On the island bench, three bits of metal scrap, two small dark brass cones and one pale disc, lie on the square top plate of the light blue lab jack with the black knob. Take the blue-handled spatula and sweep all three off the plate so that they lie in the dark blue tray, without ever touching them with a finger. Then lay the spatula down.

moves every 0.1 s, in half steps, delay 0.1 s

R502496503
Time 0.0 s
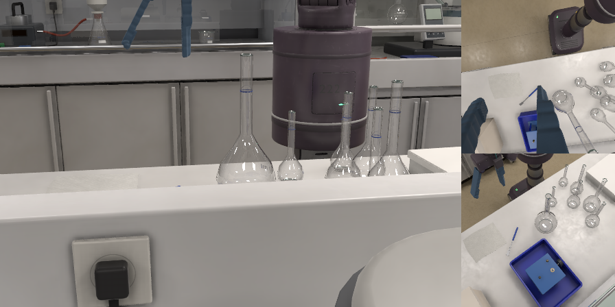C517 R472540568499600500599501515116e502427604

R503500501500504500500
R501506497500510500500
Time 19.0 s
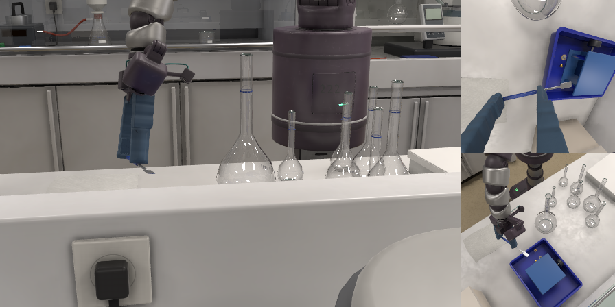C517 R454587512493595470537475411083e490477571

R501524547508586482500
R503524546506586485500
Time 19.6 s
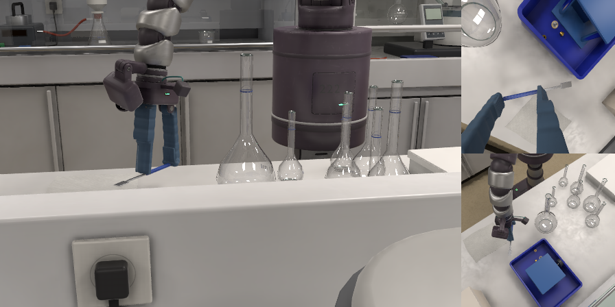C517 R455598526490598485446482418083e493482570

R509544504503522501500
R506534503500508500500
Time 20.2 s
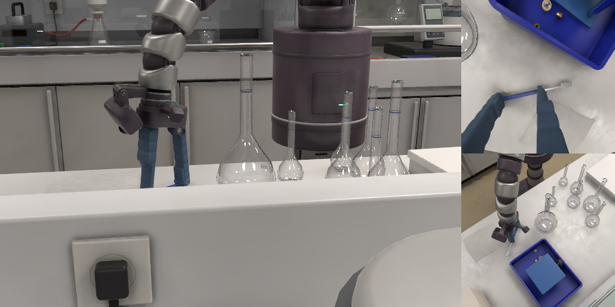C517 R456609527489599489430485430083e494491566

hold
R501498502
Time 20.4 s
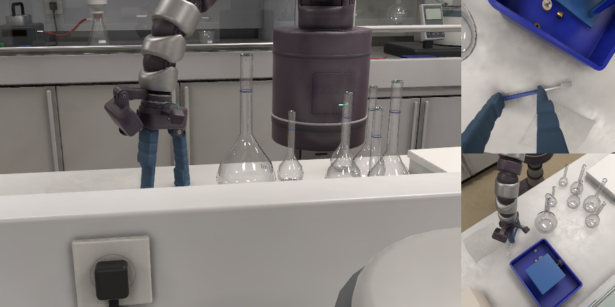C517 R456610526489599489431484430083e494491566

R501500502500500500510
hold
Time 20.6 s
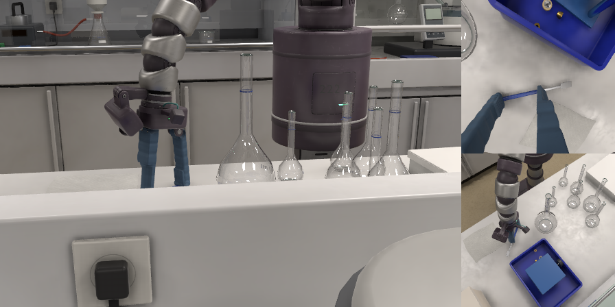C517 R456610526489599489431485430083e494492566

hold
hold
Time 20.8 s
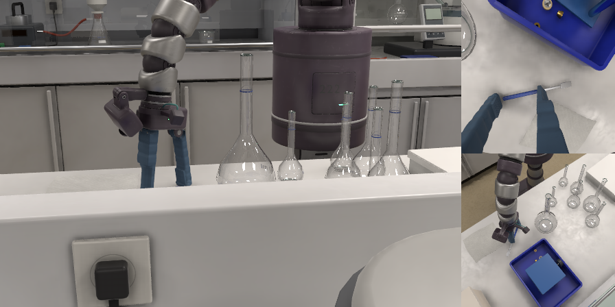C517 R456610526489599489431485430093e494492566

R501494502
R501484502
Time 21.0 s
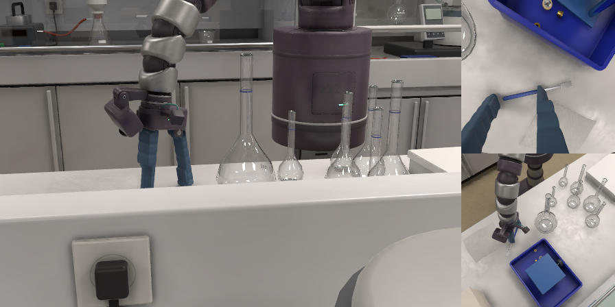C517 R456610526489599489431485430093e494492566

R501470502
R503448501
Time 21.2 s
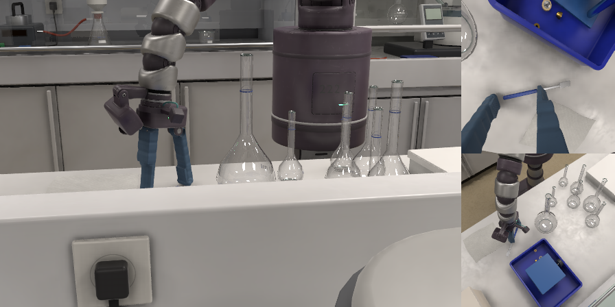C517 R455608527489599489431484430093e494491566

R503428501
R501418502
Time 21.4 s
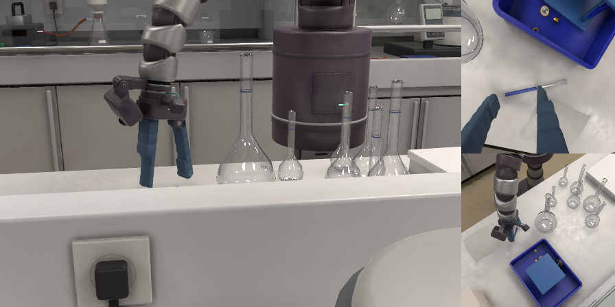C517 R456602526489599489431484430093e495487567

R500422500
R500438500
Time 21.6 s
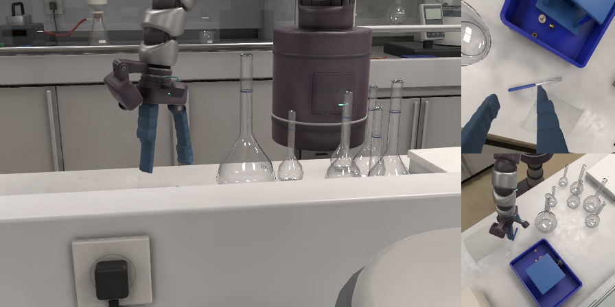C517 R456594526488599488431483430093e495480568

R500464504
R499482503
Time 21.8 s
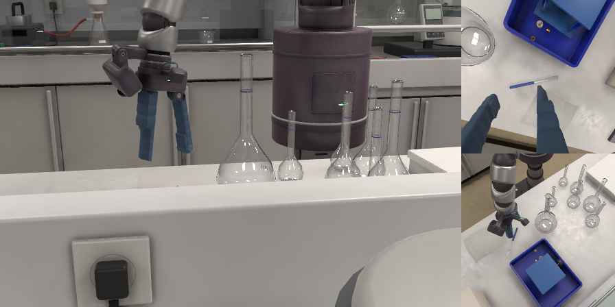C517 R456589526489599489431484430093e496474569

hold
hold
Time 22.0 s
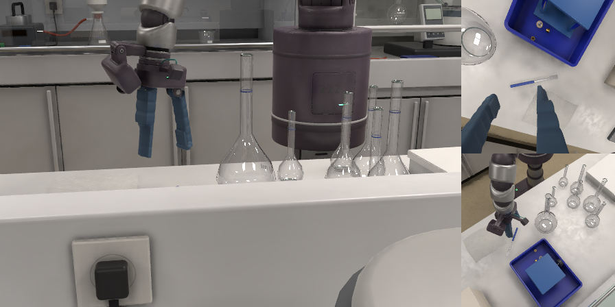C517 R456588526489599489431484430093e495473570

hold
hold
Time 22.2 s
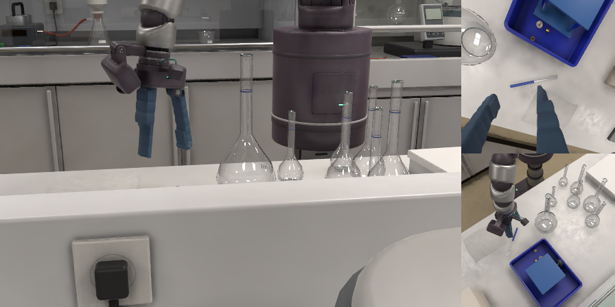C517 R456588526489599489431485430093e495473569

hold
hold
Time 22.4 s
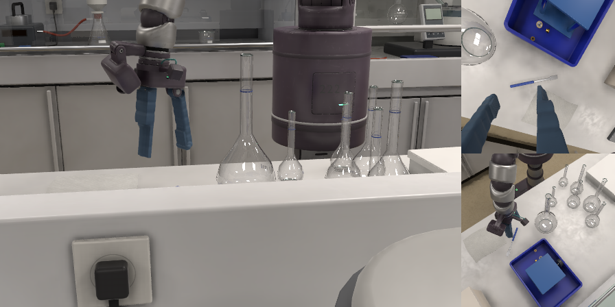C517 R456588526489599489431485430093e495473569

hold
hold
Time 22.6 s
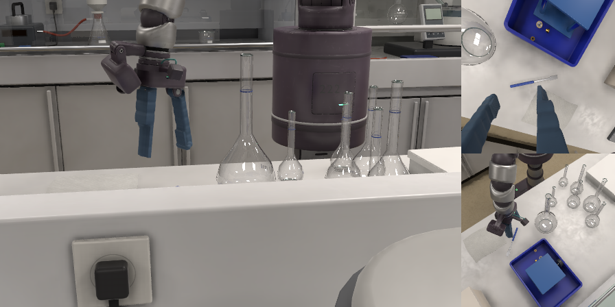C517 R456588526489599489431485430093e495473569

hold
hold
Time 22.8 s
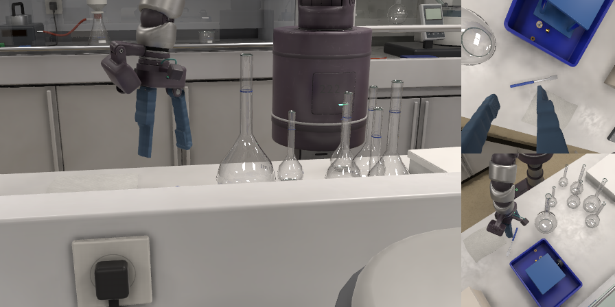C517 R456588526489599489431485430093e495473569

done
